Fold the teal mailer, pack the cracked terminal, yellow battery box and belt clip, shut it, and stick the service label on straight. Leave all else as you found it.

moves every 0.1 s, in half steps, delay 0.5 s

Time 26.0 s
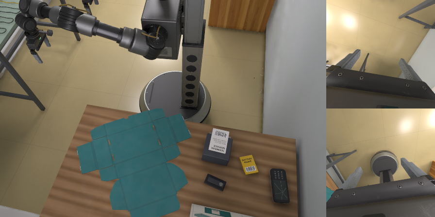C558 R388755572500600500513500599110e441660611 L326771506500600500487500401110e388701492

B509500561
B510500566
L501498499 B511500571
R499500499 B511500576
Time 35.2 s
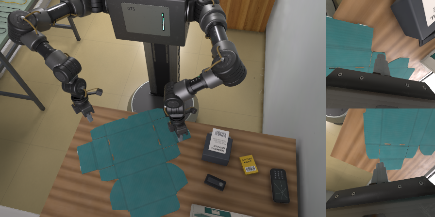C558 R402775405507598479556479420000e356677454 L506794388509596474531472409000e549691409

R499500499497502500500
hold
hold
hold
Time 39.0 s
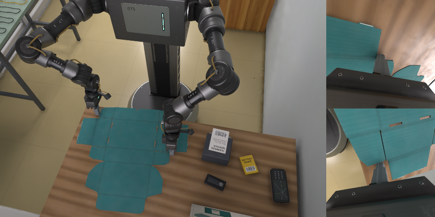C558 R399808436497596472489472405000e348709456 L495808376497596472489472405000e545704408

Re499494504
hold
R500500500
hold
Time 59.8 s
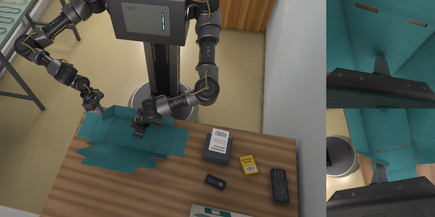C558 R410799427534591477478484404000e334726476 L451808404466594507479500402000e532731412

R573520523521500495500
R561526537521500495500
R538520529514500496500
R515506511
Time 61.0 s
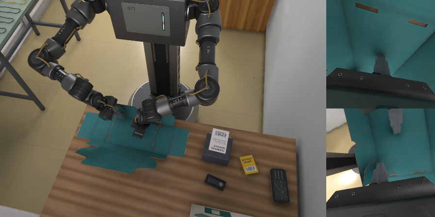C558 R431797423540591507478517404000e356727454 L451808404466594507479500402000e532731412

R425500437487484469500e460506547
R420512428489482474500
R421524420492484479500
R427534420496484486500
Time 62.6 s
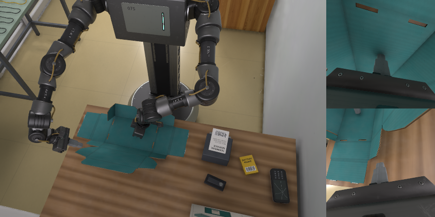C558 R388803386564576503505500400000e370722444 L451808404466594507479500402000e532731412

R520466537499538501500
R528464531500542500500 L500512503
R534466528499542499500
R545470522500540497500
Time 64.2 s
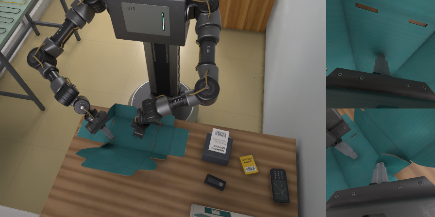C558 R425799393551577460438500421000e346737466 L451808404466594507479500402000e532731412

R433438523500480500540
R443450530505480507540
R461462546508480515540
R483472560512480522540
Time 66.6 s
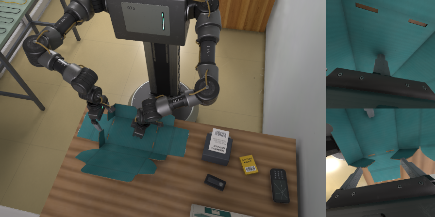C558 R415784413503600499478500403109e365699445 L451808404466594507479500402000e532730412

R504504525507500498500e496496502
R504506531507500498500e494496503
R504508525503500500500e494494503
R504512514490500502500e489492506
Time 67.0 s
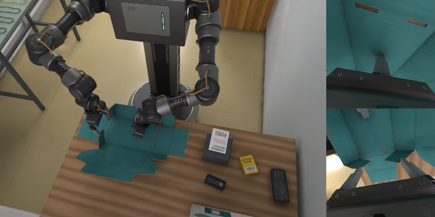C558 R414785407505600506478507403109e369695443 L451808404466594507479500402000e532731412

R502514504483500504500e489494506
R499512501485500502500
R499510499490500502500
R498510496494500500500
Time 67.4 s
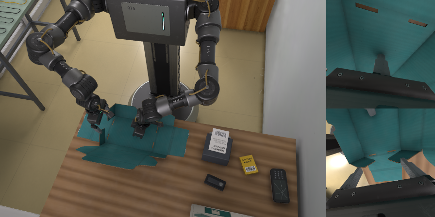C558 R415786413506599511478512403109e369693443 L451808404466594507479500402000e532731412

R500510494497500500485
R500514497
R499518499500500500469
R500520500
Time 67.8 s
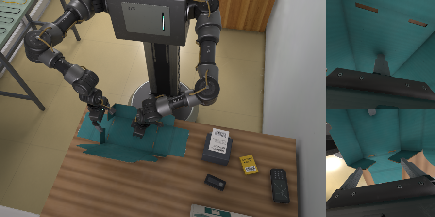C558 R415787413504600501478502402109e367693444 L451808404466594507479499402000e532731412

R500518500500500500474
R501520499
R504520498500500500483 L503494503
R504522498 L507460501
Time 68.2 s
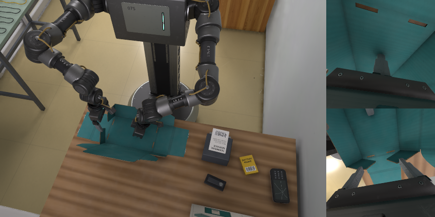C558 R415788413504600499478500402095e367693444 L451808404466594507479499402000e532731412

R504522498500500500485 L513424501
R506526500 L523406502497500500500e526436483
R506520500500500500488 L542420511494500497500
R503518500 L565448524491500495500e559446491
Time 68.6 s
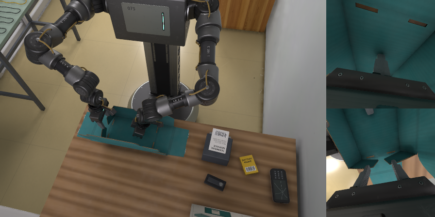C558 R415790413504600499478500402054e367694444 L451808404466594507479499402000e532731412

L585474534487500494500e572460498
L596490540484500491500e574464502
L598496543484500491500e568462505
L598500543484500491500e564462507
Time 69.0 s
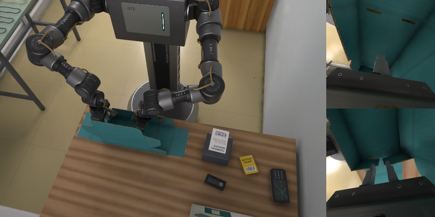C558 R416793413504600499478500402023e368696443 L454794405466594506479498402000e536724410

L598500543484500491500e558454507
L598498543484498491500e551462509
L585514537487498494500e546488512
L559550527491500495500
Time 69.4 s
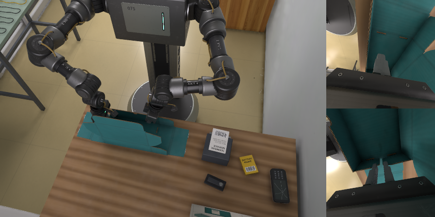C558 R417793412504600499478500402018e368697443 L473788413472596495479489403000e552713409

L530566514
L512546505
L503516500499500499500
hold
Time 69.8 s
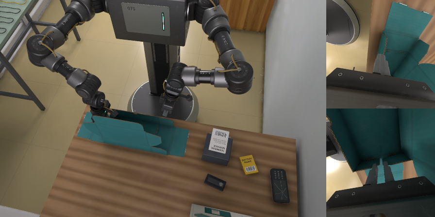C558 R417793412504600499478500402018e368697443 L490788420476596485479480404000e560707411

hold
hold
hold
hold
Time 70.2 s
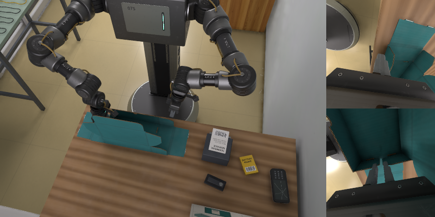C558 R417793412504600499478500402017e368697443 L496797423477596482479478405000e566714413

L497500497
hold
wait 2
L498518482511500497500
L492534464520500496500
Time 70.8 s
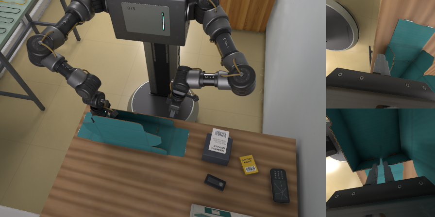C558 R417793412504600499478500402018e368697443 L496797423478596482478477405000e565714413

L489530444522500496500
L481514434517500496500
L470502435513500498500
L457500443513500498500
L442500453513498498500
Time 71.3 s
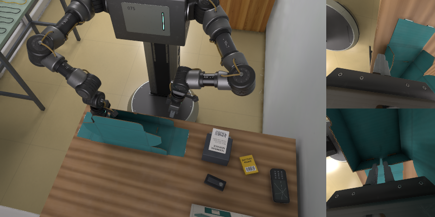C558 R417793412504600499478500402018e368697443 L496798422479596484478479405000e565714413

L432500465514498496500
L426500484515500495500
L425500500518500495500e407498489
L426500522520500496500e416498494
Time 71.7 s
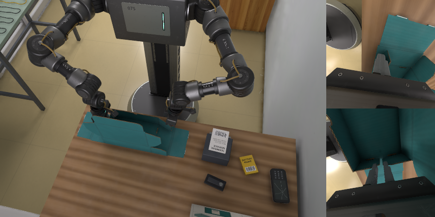C558 R417793412504600499478500402018e368697443 L492802411481598496478492403000e563716412

L434500537520500496500
L448500555520500496500
L461500561520500496500e453494501
L478500545514500496500e470488500
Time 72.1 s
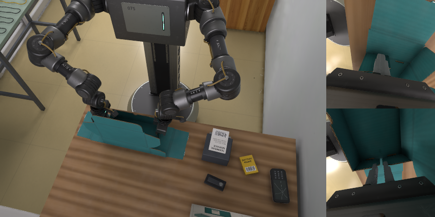C558 R417793412504600499478500403018e368697443 L480802404484598506478502402000e548715409

L492498515506500500500e490488499
L510498477496500502500
L523494448489500503500
L538488437485500502500
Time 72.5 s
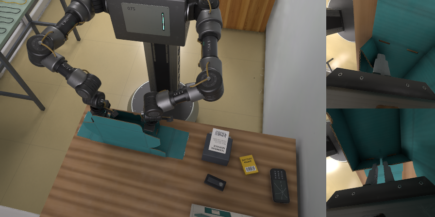C558 R417793412504600499478500402018e368697443 L468802410486597519478516404000e533716409

L547480445483500504500
L555468460483500504500
L555460472486500506500
L553464475491498516500
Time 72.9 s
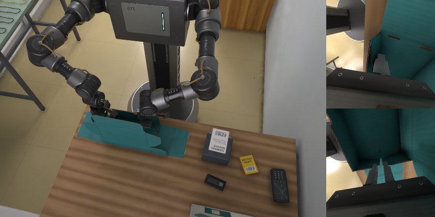C558 R416793412504600499478500402018e368697443 L465802415487596524479521405000e530714408

L548474473494498530500
L547482472498496538500
L547482469498496541500
L543482458499498540500
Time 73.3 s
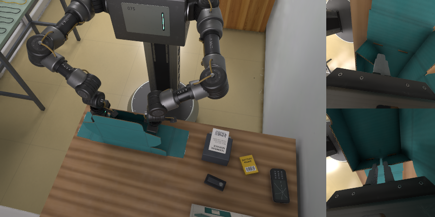C558 R416793412504600499478500402018e368697443 L474798404485598513478510403000e540710408

L533484443498498536500
L510492417498498523500
L488500400
L473512395500500503500
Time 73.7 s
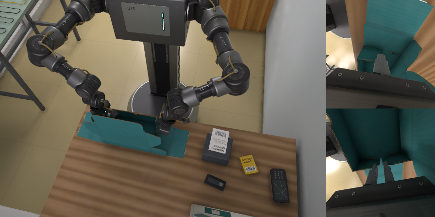C558 R416793412504600499478500402018e368697443 L483792399469595508479501402000e561709411

L473526408
L480552444
L489570482
L500562524496498504500
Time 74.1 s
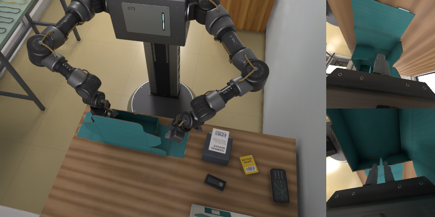C558 R417793412504600499478500402018e368697443 L490789389448585506481496402000e576713417

L508536551489500509500
L508510566484502515500
L499502572479506514500e581524538
L492500563476512508500e555510526
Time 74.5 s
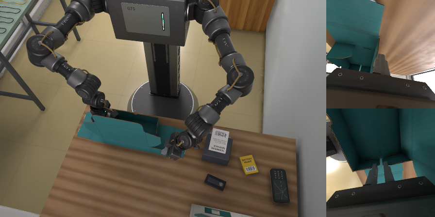C558 R417793412504600499478500402018e368697443 L485794371447584507480496402000e562715412

L484494545473520500500
L478494534471526493500
L476494527471528490500
L477496522471528490500
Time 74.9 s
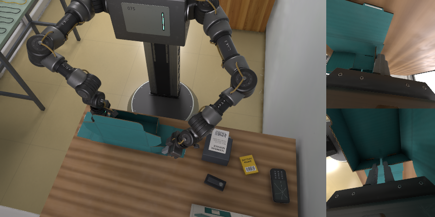C558 R417793412504600499478500402017e368697443 L486801378442582502481488403000e570723416

L477496520473528489500
L477496517473528489500
L475494513472528486500
L476496511472524483500
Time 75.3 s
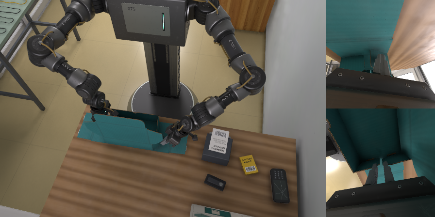C558 R417793412504600499478500402018e368697443 L484801389441580494470471409000e577723419

L478496510471522482500
L479496505469520480500
L478496504471518479500
L476496503472518477500
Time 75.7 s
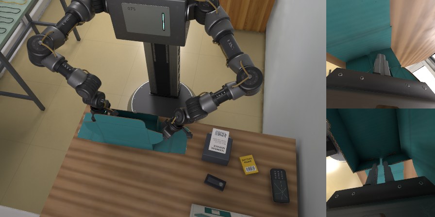C558 R417793412504600499478500402018e368697443 L479800393445583489451458424000e573721417

L475494501472518477500e435472479
L476496500472520477500
L476494497473520476500
L477496495475520474500
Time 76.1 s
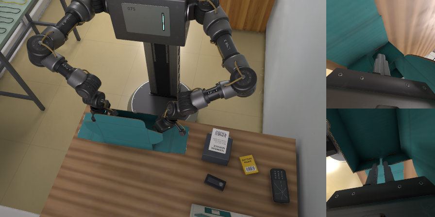C558 R417793412504600499478500402018e368697443 L475799395453586480435451442000e566718414

L477496493475520474500
L475498491473522476500
L475500491475522477500
L475502489476522476500
